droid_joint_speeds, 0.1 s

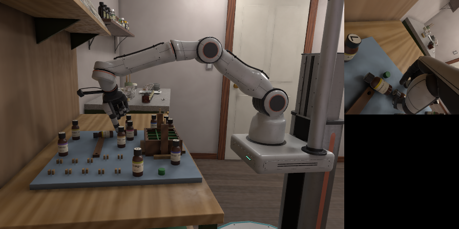R joints -1 49 60 -70 101 57, 724 -130 64, -26 -3 -97, 11 -99 0, 24, tips 21 35 177, 22 99 178, 9 62 105, -14 57 93, -31 55 85. Torso joints 484. Base. Camera 626 1004 365, -13 -97 -21, -99 13 2

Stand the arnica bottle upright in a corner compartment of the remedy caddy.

[0.00, -0.03, 0.20, 0.07, -0.19, 0.19, 0.87, -0.004, 0.010, 0.000, 0.001, -0.011, 0.001, 0.000, 0.000, 0.000, 0.000, 0.000, 0.000, 0.000, 0.000, 0.000, 0.000, 0.000, 0.000, 0.00]
